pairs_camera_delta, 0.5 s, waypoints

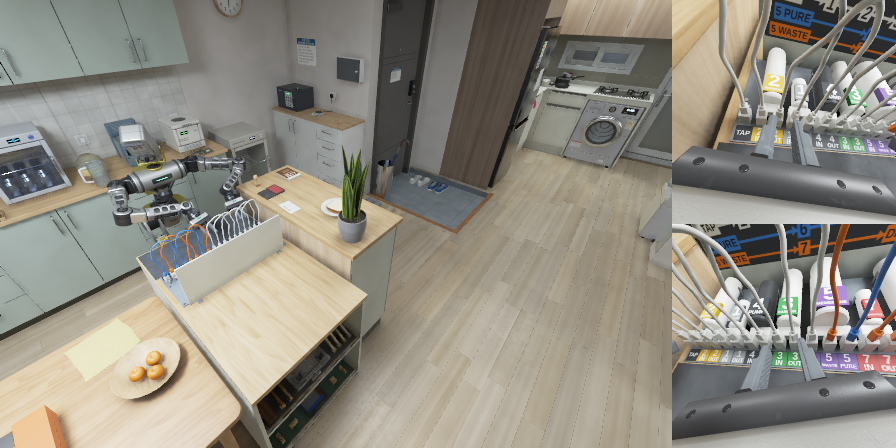R -704 51 1685, 72 69 3, -48 53 -70, 36. L -568 -43 1800, 55 82 -15, -74 41 -53, 21. Base. Camera 1151, 0 -80 -60

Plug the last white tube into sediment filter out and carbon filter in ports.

R: position x=-92 y=-7 z=-50 rotation rx=+0.1 ry=-0.1 rz=+0.1 grip=+14 | L: position x=-48 y=-32 z=-8 grip=+29 | base forward=+0 left=+0 turn_left=+0.0
